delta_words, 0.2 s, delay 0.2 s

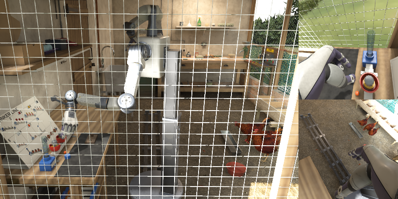R -141 221 2012, -33 92 19, 82 18 55, 96, tips 15 -12 123, 21 106 124, 4 106 125, -13 107 122, -28 104 102. L -467 586 1165, -34 92 -19, -49 0 87, 10, tips 15 -29 125, 15 -64 126, 6 -44 75, -10 -40 66, -22 -39 60. Base. Camera 1571, 0 31 95, 100 -1 0

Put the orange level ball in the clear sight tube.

R right 0 L right 22 down 66 away 56 tipnear 8 ccw 4 tipleft 13t500501500i500500500m500500500r500499500l500500500
